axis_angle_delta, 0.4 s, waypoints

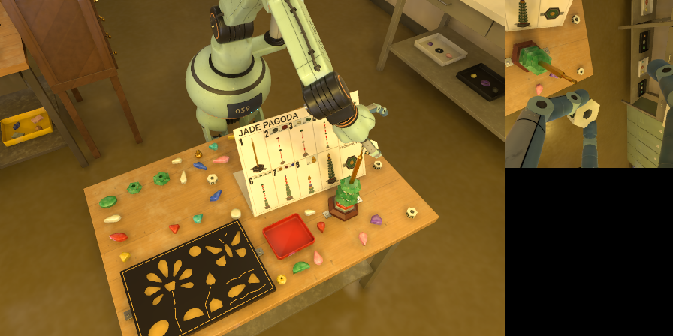R 570 98 349, 1 60 -80, 63 61 48, 68, tips 0 -9 146, 66 38 147, -34 22 149. Base. Camera 991 -418 1029, -55 26 -79, 44 90 -2

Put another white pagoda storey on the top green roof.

position: -2.5 1.2 -1.1; rotation: -0.27 -0.48 -0.83 4.6; gripper: 5.3; thumb: 0.0 0.6 -0.3; index: 0.0 0.0 0.0; middle: 1.0 -0.7 -0.2
